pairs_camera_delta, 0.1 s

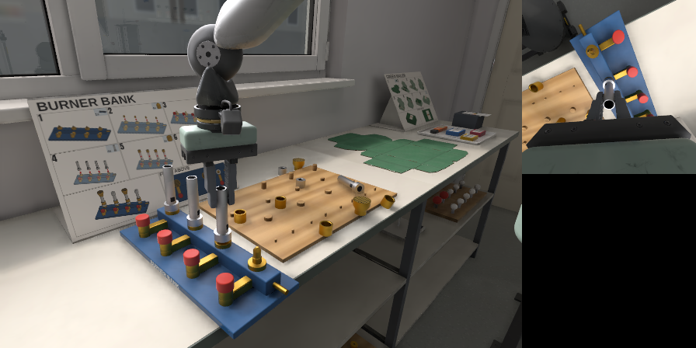R -66 40 521, -1 93 36, -91 14 -38, 19. Base. Camera 358, 1 -93 -36

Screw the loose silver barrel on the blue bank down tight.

position x=+1 y=-1 z=+1 rotation rx=-0.2 ry=+26.1 rz=+10.1 grip=-19
